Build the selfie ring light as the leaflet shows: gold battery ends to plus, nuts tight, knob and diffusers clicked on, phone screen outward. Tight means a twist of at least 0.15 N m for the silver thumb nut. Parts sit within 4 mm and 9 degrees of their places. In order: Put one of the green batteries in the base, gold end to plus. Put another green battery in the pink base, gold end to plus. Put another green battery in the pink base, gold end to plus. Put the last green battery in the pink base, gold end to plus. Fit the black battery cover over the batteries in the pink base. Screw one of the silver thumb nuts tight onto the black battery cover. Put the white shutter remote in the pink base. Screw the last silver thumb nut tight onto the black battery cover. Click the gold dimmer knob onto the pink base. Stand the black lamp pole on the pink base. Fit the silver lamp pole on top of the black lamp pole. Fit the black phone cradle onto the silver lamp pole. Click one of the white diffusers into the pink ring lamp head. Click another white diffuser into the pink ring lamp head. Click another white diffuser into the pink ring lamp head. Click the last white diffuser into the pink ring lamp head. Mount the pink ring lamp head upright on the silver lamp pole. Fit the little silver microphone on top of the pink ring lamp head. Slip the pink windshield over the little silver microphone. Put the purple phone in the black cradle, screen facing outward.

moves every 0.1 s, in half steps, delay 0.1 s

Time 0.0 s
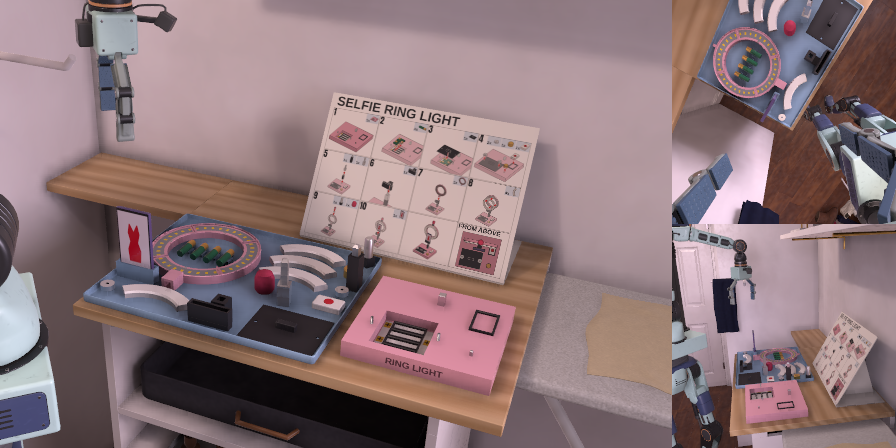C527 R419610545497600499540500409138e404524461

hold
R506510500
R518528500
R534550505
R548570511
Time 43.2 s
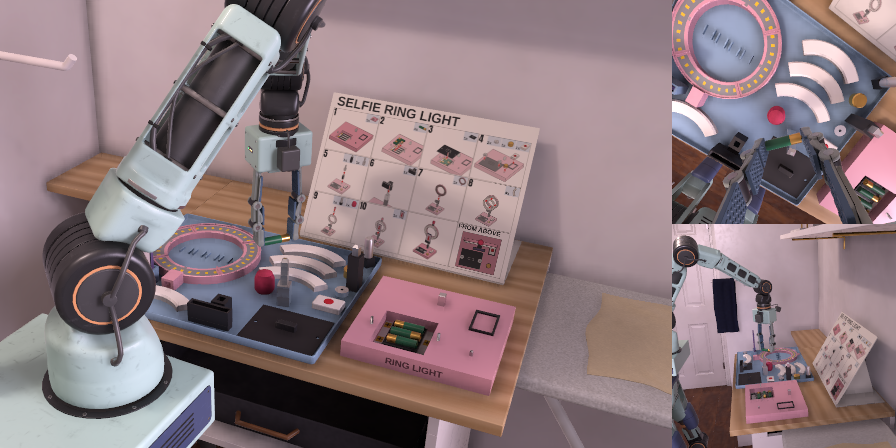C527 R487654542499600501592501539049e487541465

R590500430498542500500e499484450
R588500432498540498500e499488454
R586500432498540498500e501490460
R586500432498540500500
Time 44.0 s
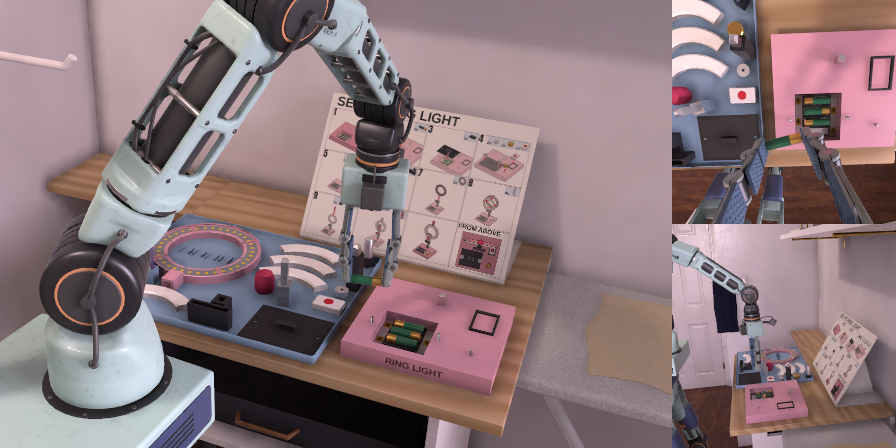C527 R525655513500600501598501479049e488538447

R559554451498528500500
R539568471500518498500e540530499
R516560486500508498500
R506544494
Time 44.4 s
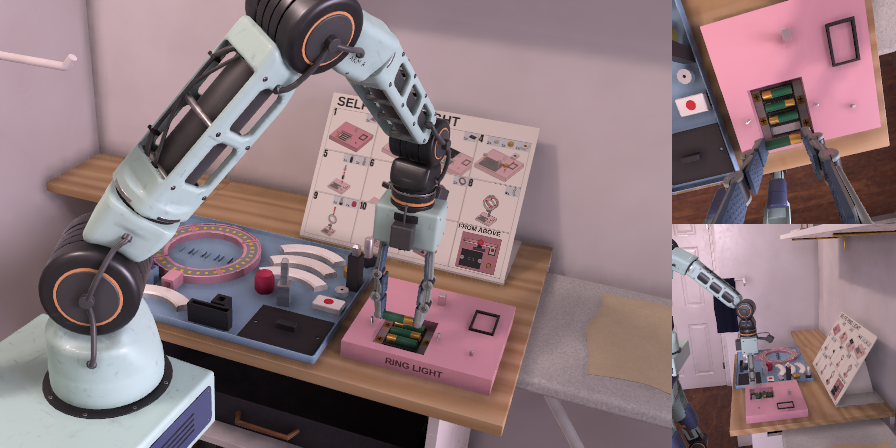C527 R534668505499600501593501464049e496544447

R500522500
hold
hold
hold
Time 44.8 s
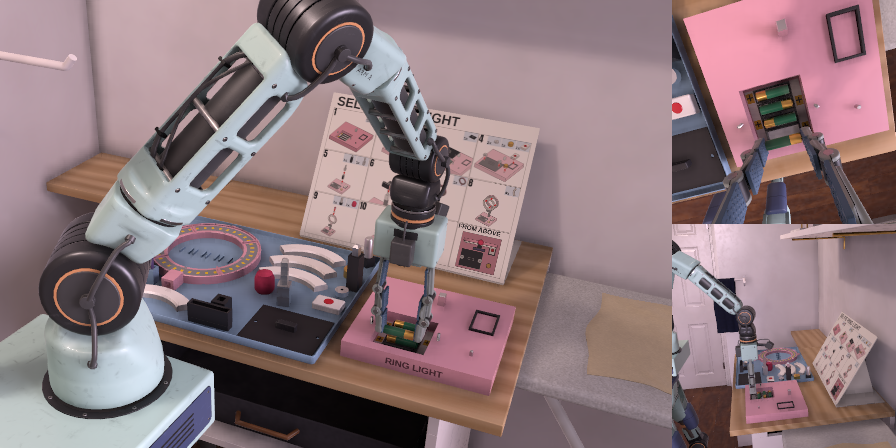C527 R535671505500600501593500464049e497545447

R500512502500500498500
R500522502
R500528500
R500528500500500498500
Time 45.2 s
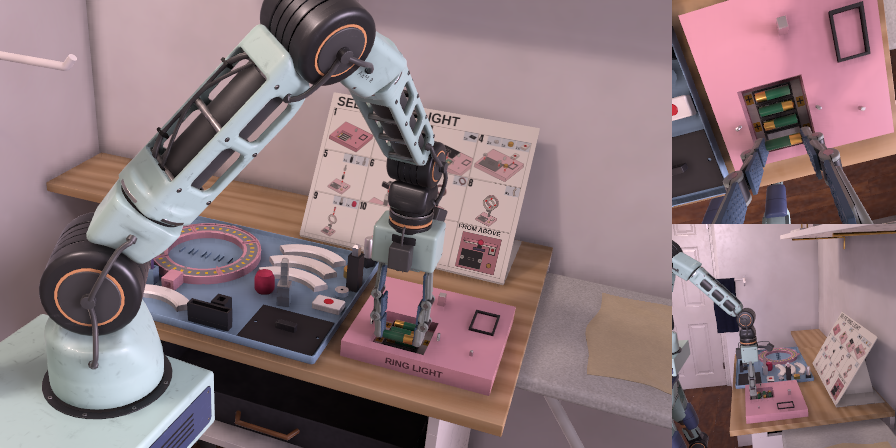C527 R535675505501600501593500464049e499546449

R500524500
R500516502
hold
R500502498
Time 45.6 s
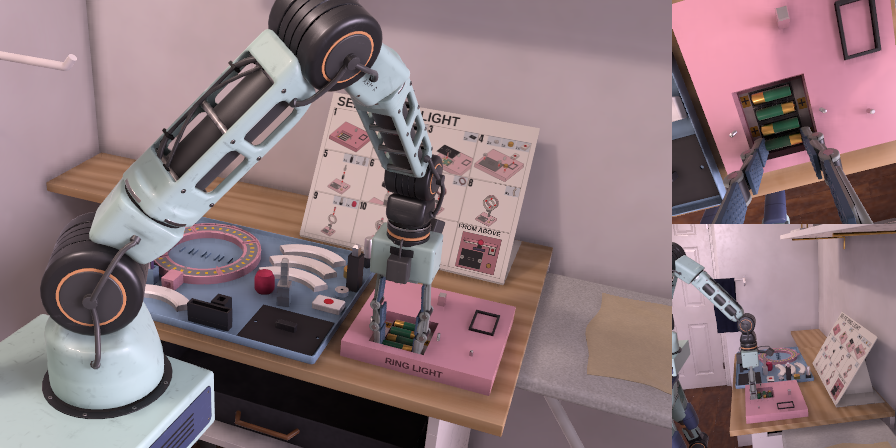C527 R535679505501600501593499464049e500548450

hold
hold
R500500500500500500510
R500500500500500500508
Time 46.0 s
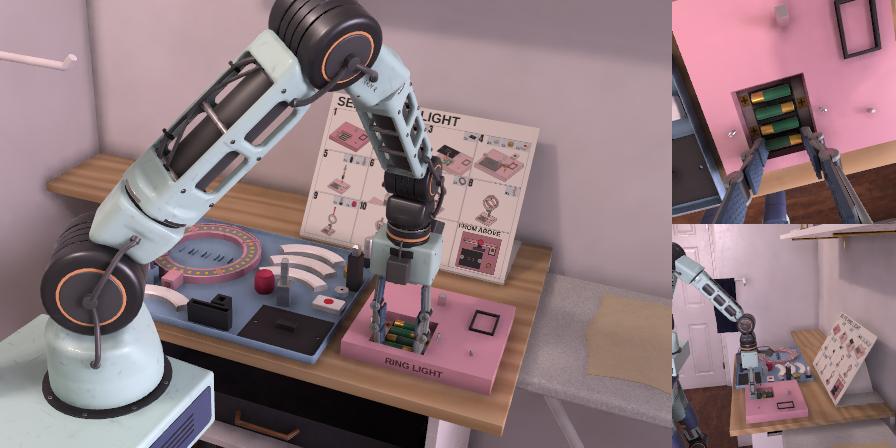C527 R535679505502600501593499464050e500548450

hold
hold
hold
hold
R500482500
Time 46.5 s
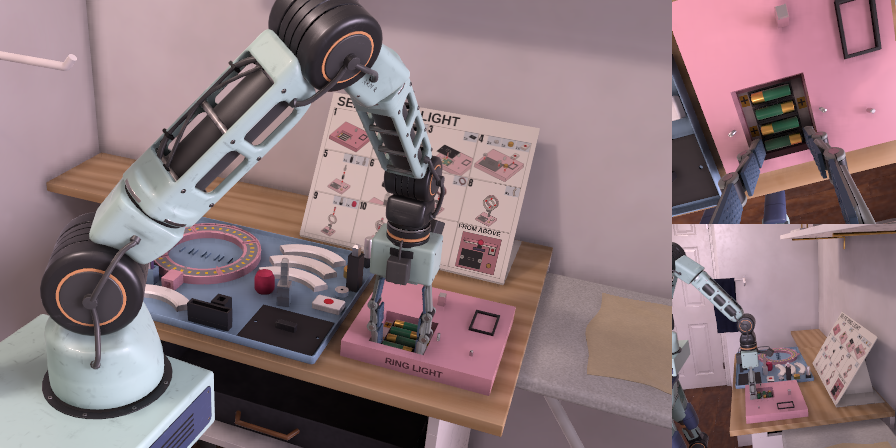C527 R535679505502600501593499464057e500548450

R498464502500500500490
R484456506
R464460511
R436476519
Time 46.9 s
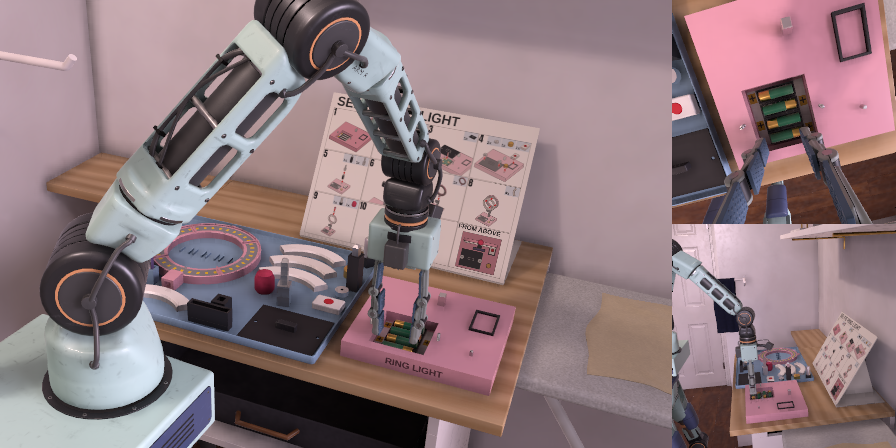C527 R531670506502600501593499464047e494543449

R413492526500500502500
R405500530e472482519
R403500530e472484519
R405500528500500502500
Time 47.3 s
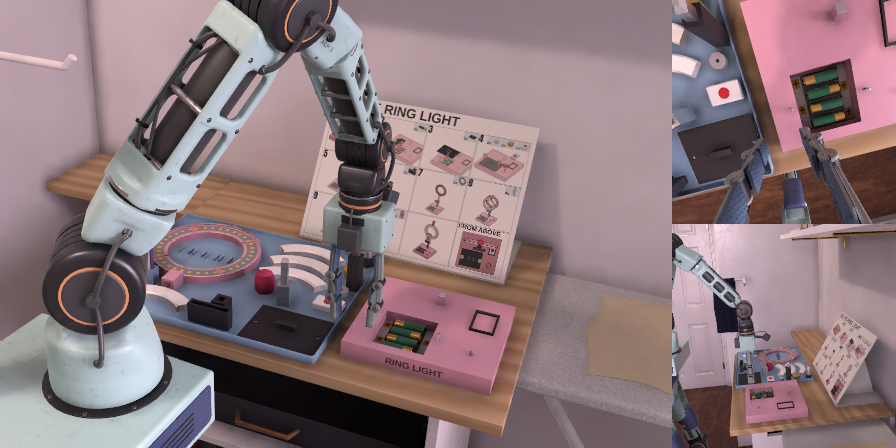C527 R511669512501600501593499464047e487538453

R409500528
R415500526
R427500522500500502500
R452510515
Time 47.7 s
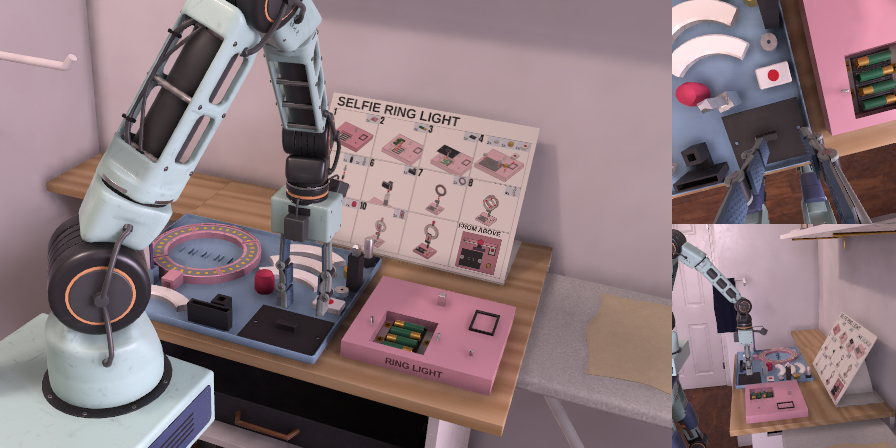C527 R493669518501600501593499464047e480535458

R474516509
R490514504
R498504500500500502500
R500500498
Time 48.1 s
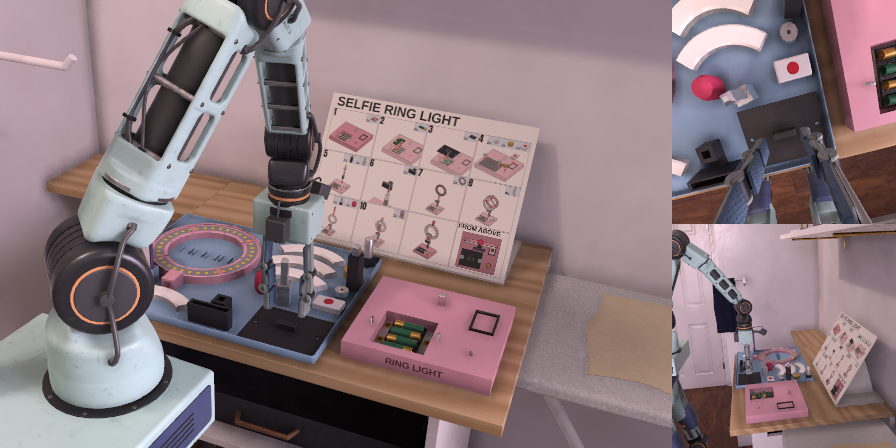C527 R489672519500600500593500464047e480536461

R500500500
R500502500
R502512500
R502524500
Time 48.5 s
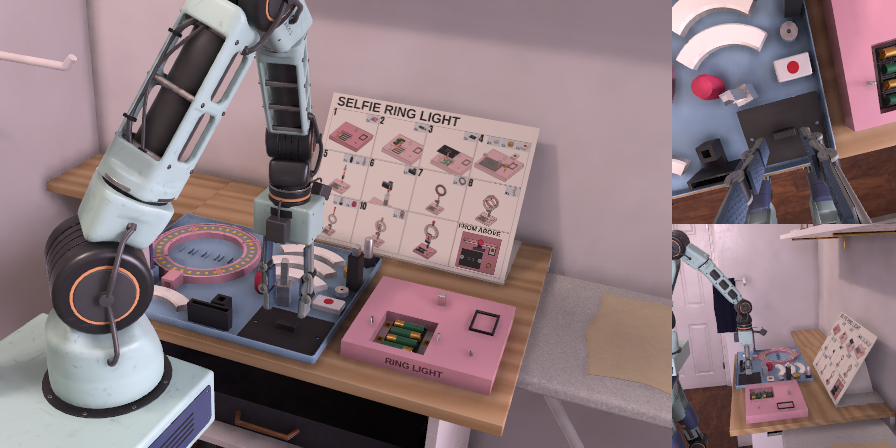C527 R489673519500600500593500464047e481536461

R500532500
R500534500
R500526500
R500518500
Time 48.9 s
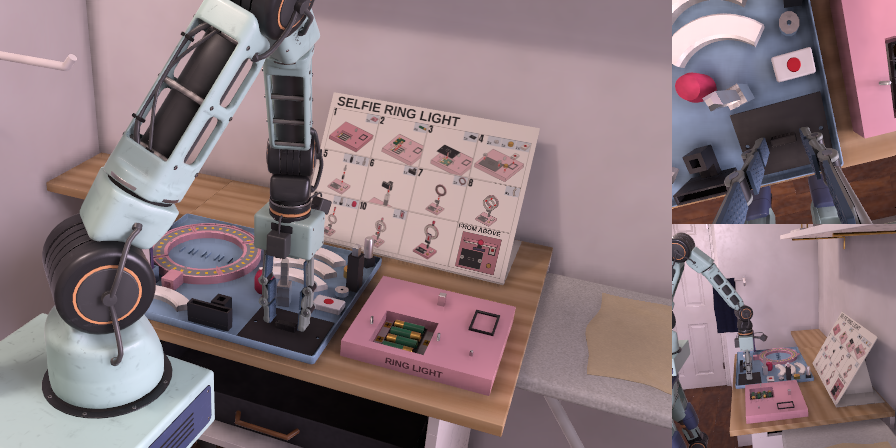C527 R490679519500600500593500464047e484539465

hold
R500502500
hold
R500500500500500500460
R500500500500500500460
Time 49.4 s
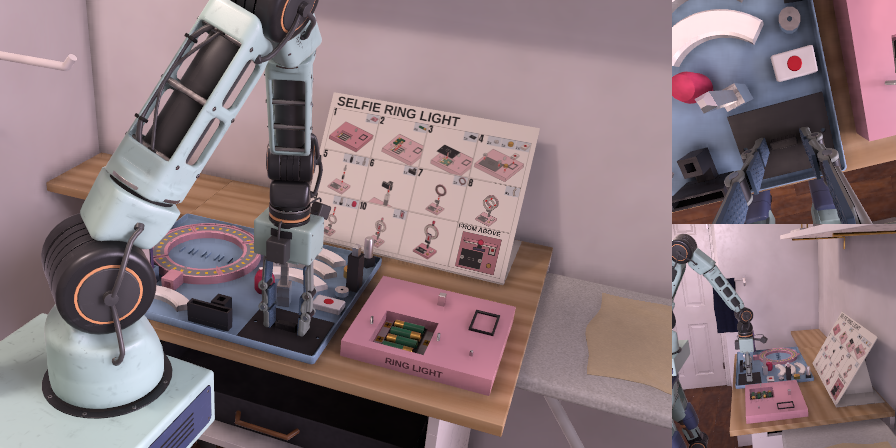C527 R490680519500600500593500464047e484540466

R500500500500500500460
R500500500500500500460
hold
hold
